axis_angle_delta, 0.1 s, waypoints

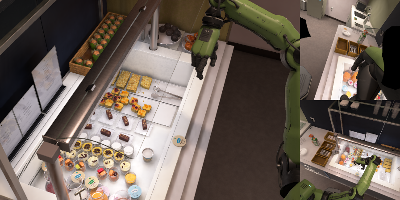R 390 -366 579, -16 7 -98, 42 91 0, 41, tips 15 8 117, 15 85 118, 6 43 75, -10 40 66. Camera 469 440 1283, 8 -67 -73, -98 -17 5

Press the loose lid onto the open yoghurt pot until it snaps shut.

position: -0.1 0.0 -2.6; rotation: -0.88 -0.40 -0.24 0.1; gripper: 4.1; thumb: 0.0 0.0 0.0; index: 0.0 0.0 0.0; middle: 0.1 0.0 0.0; ring: 0.0 0.0 0.1
